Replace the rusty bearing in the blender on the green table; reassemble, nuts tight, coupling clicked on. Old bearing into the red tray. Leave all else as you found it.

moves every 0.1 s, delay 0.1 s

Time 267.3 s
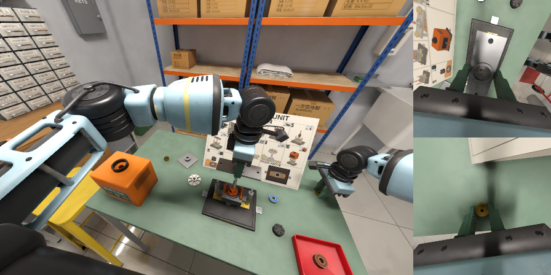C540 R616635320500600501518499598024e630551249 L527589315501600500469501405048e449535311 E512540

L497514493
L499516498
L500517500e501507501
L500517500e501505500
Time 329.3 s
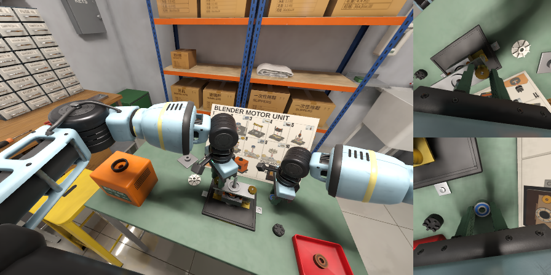C540 R567634315500600500530500595031e618551264 L512606316500600500444500583032e434545313 E512540

L500500500500446500500
L500500500500446500500e500498500
L500500500500446501500
L500500500501446501500
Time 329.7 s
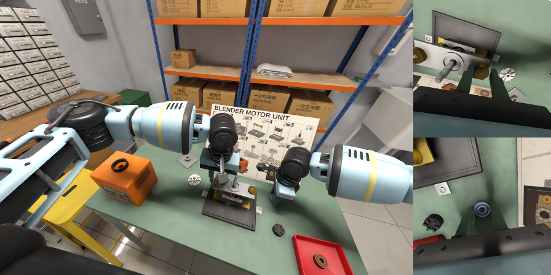C540 R567634315500600500530500595031e618551264 L512606316501600500401501516032e434544313 E512540

L500500500501446500500e500499500
L500500500500446500500
L500500500500446500500
L500500500500446500500e501498500
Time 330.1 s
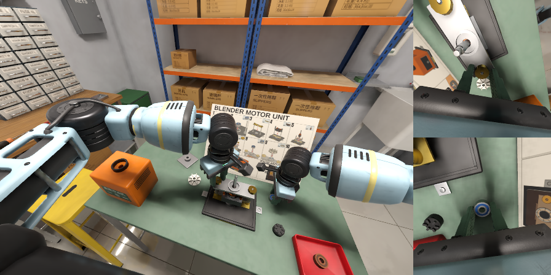C540 R567634315500600500530500595031e618551264 L512606316500600500421500439032e434544313 E512540

L500500500500445500500
L500500500500445501500
L500501500500446501500e501499500
L501500500501446500500
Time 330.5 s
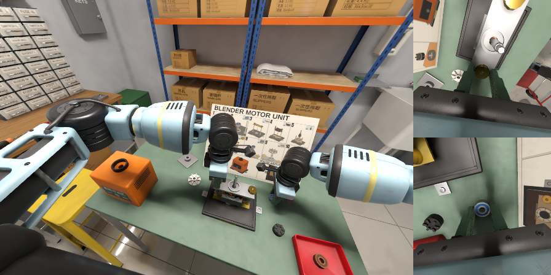C540 R567634315500600500530500595031e618551264 L512606316500600500503500400032e435543313 E512540

L500500500501447500500
L500500500500446500500e500498500
L500500501500446500500
L500500500500446500500
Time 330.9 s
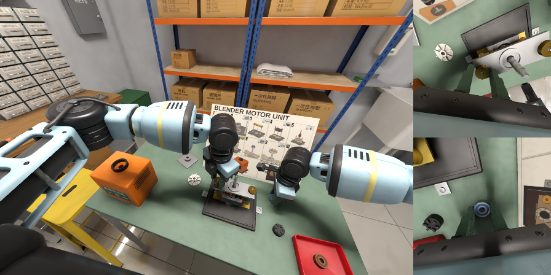C540 R567634315500600500530500595031e618551264 L512606316500600500567500426032e435543313 E512540

L500501500500446500500e500499500
L500500500500446500500
L500499500500446500500
L500500500500446500500e500498500
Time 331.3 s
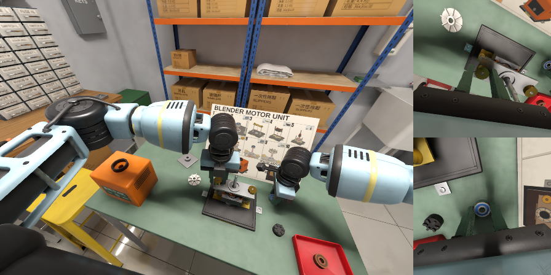C540 R567634315500600500530500595031e618551264 L512606316501600500600499499032e435543313 E512540

L500501500500446501500
L500500500500446501500
L500500500501445500500e500499500
L500500501501449500500
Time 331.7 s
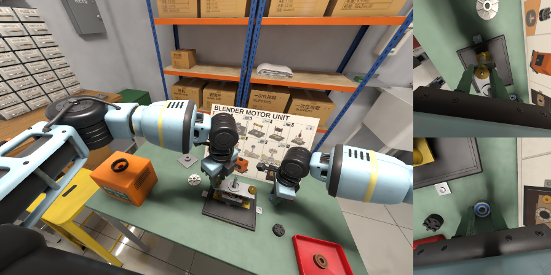C540 R567634315500600500530500595031e618551264 L512606316500600499569500572032e435542313 E512540

L500500500500469500500
L500500500500489500500
L500500500
hold
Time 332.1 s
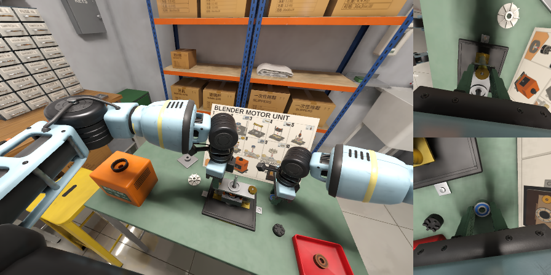C540 R567634315500600500530500595031e618551264 L512606316500600500536500593032e435542313 E512540

L500500500500504500482
L500500500500523500500e500498500
L500500500500543500500
L500500500499553500500e500501500
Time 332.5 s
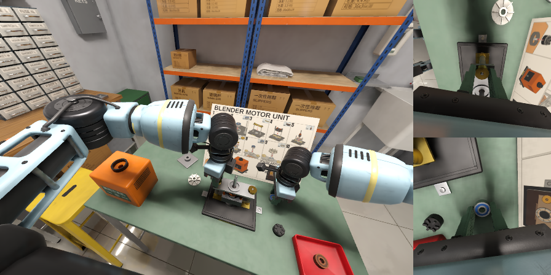C540 R567634315500600500530500595031e618551264 L512606316500600500557500582025e435542313 E512540

L500500500499554500500
L500500500499554500500e500500500
L500500500499554500500
L500500500500553500500
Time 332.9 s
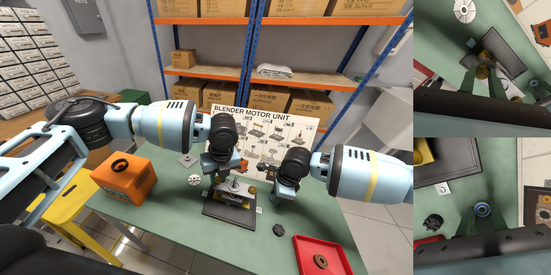C540 R567634315500600500530500595031e618551264 L512606316500600500599500514025e435542313 E512540

L500500500500554500500e500500500
L500500500499554500500
L500500500499554500500e500500500
L499500500499554500500
